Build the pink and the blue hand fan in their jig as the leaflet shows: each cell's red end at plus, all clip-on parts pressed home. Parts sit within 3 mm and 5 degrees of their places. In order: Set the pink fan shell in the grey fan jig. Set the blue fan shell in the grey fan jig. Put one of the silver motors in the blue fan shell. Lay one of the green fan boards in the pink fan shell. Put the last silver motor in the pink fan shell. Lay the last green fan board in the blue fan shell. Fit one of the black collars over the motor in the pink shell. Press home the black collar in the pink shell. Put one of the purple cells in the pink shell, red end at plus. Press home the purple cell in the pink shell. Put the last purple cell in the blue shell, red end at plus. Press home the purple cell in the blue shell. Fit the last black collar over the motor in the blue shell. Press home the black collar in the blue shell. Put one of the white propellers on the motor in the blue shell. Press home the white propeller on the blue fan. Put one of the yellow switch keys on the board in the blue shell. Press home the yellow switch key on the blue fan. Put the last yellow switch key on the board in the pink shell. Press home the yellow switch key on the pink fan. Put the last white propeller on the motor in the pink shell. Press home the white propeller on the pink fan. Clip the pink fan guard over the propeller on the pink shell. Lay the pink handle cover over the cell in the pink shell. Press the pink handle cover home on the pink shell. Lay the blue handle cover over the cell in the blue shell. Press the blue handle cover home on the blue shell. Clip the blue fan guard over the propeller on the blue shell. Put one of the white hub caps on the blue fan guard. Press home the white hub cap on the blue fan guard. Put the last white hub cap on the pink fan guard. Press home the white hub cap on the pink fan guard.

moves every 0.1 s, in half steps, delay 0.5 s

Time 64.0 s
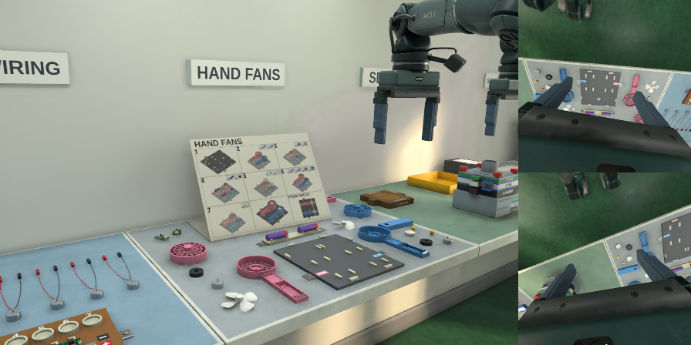C512 R652530495501600500409501458110e726486507 L571527442500600499409500457110e580479368

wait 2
L500500498
L498500494502498500500
L495502490502494498500
L495502488502492496500e501508486
L495502486502492496500e501508486
L497504484504492496500e501514480
L497506482506490494500e498520476
L497508480506490494500e498524476
L499510480503488492500e498526476
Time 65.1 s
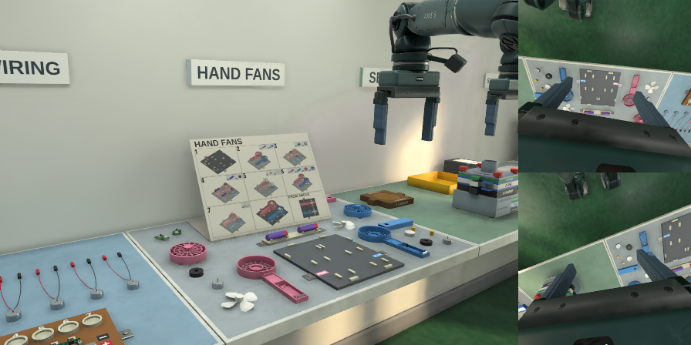C512 R652530495501600500409501457110e726486507 L571527441500600500410500456110e580480367

L501512482505488490500e496532478
L503514486505490490500
L505516488505490490500
L509518491505490488500e493542486
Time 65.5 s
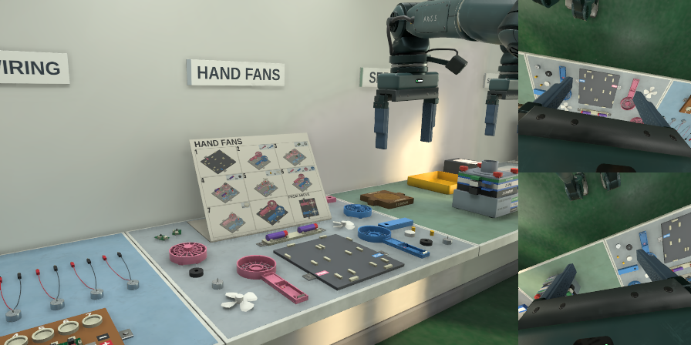C512 R652530495501600500409501457110e726486507 L570528438504600503414505450110e580483362

L516518497505492488500e491548489
L518518501505494486500e490548495
L523518506505496486500e490546499
L527518512505500488500e488546505
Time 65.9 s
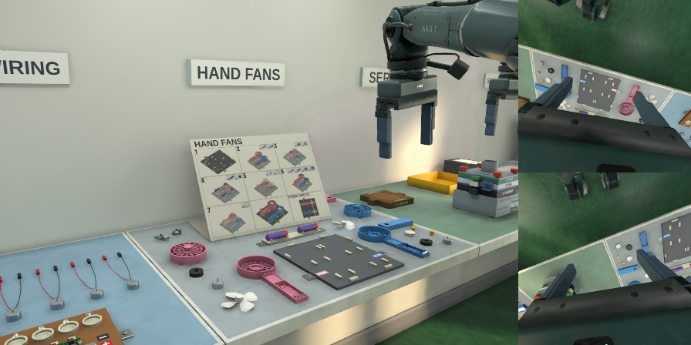C512 R652530495501600500409501458110e726486507 L570531434511599508419513443110e579490357

L531516518505502488500e487546511
L534512522503504488500e484542521
L536508525501504490500e484538527
L538504527501506492500
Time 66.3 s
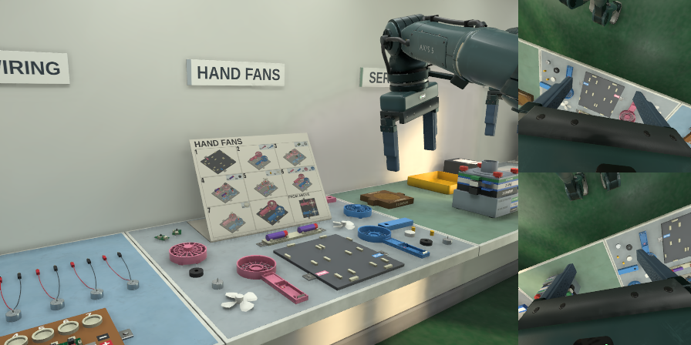C512 R652530495501600500409501458110e726486507 L573535433519597513424523439110e578500355

L542502529502510494500e485530537
Re500500500 L542498529500510498500e485520541
L540494529498510500500e483510543
Re500498500 L544490529498512502500e486502549
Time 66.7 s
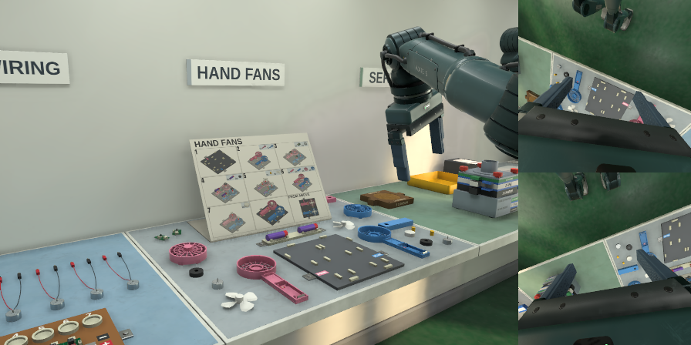C512 R652530495501600500409501458110e726486507 L579538437529594517427533440110e575509357

Re500498498 L542488527498512504500e488494549
Re500500498 L538488521497512508500e491488545
L536486519497512510500e493482547
L531484518497510512500e495478540
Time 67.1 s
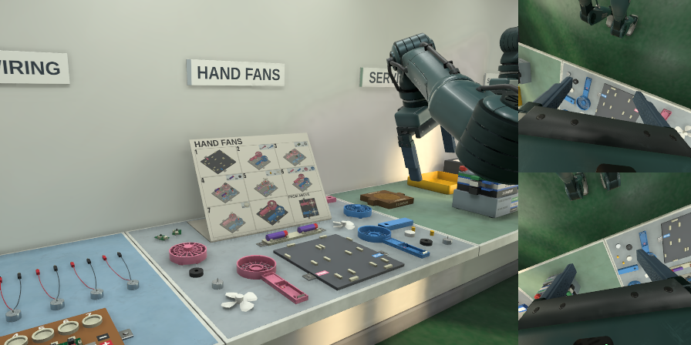C512 R652530495501600500409501457110e726486508 L588539443534593515425536445110e572515365

L527484514497508512500e499470538
L525484510495506514500e498468532
L521484507495506514500e500470532
L516486505497504516500e502470526
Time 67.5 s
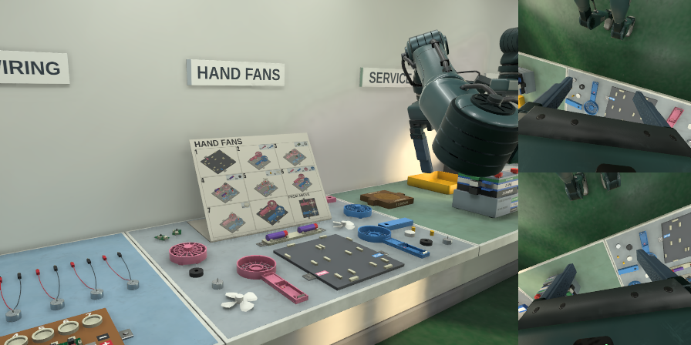C512 R652530495501600500409501458110e726486507 L596537448533594511420534450110e569514375

L514486505497502516500e504466522
L512486503497502514500e505466520
L508488501497502514500e505470514
L504490500497502512500e507470512
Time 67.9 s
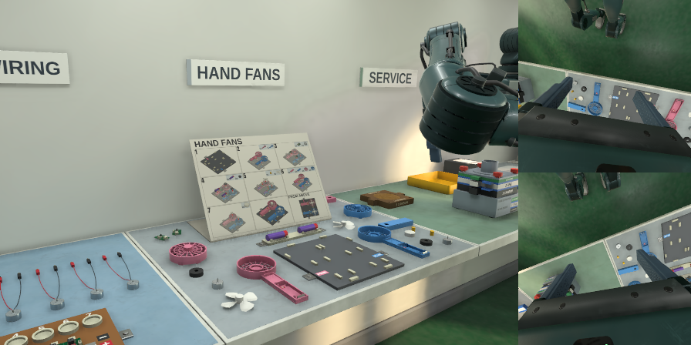C512 R652530495501600500409501458110e726486507 L603533452523597506414523455110e568509384

L504490500499500512500e507474510
L504492500499500510500e504480506
L502492498499500508500e504482506
Le504486504
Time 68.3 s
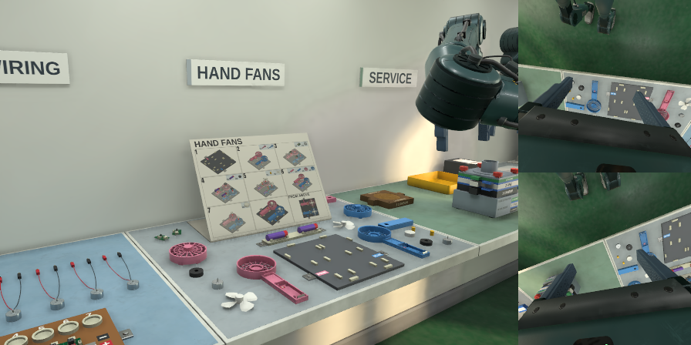C512 R652530495501600500409501458110e726486507 L606530453512599502410512457110e568501389

L500498500500500504500
L500500500500500502500
L500498500
hold
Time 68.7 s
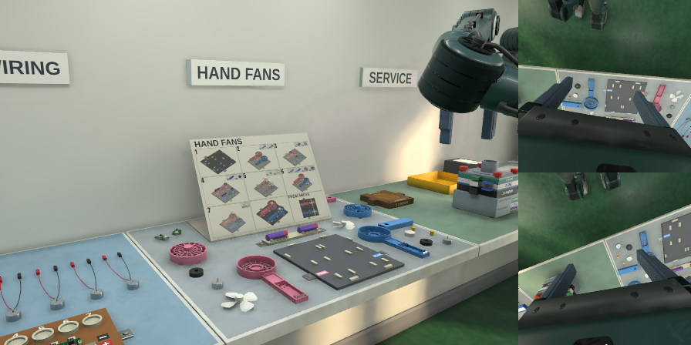C512 R652530495501600500409501458110e726486507 L607528453503600501409503458110e570496391

hold
hold
hold
B501502500
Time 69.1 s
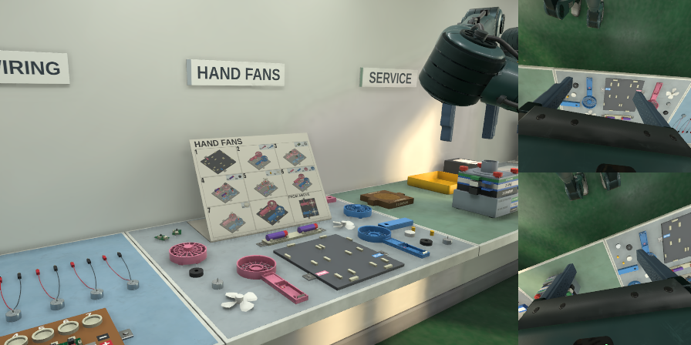C512 R652530495501600500409501457110e726486507 L607527453500600500409500458110e570494392

B502505499
B503509499
B504511498
B505514498
B506516498
B507519498
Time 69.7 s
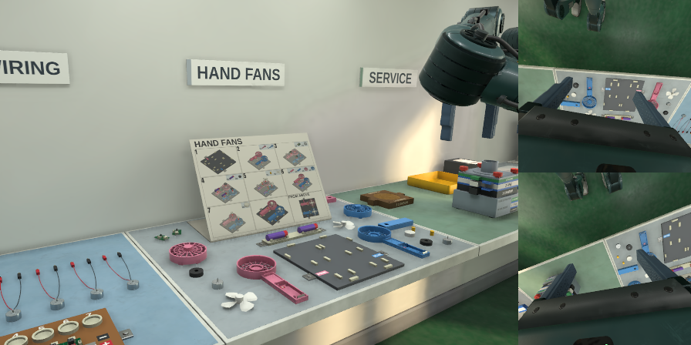C512 R652530495501600500409501458110e725486507 L607527453500600500409500458110e570494391

B508521497
B509523496
B509525496
B510528496
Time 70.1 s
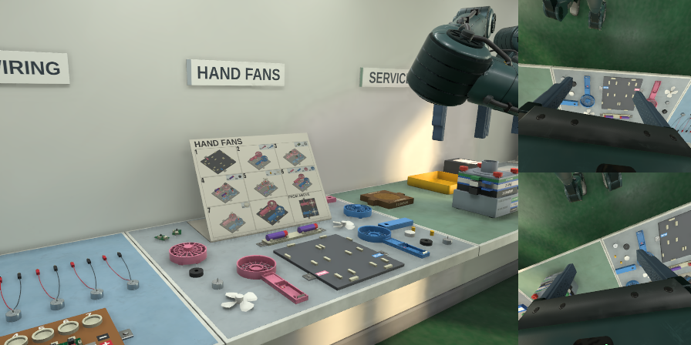C512 R648530495501600500409501458110e721486507 L602527453500600500409500458110e565494392

B511530496
B512531496
B512532495
B513535495
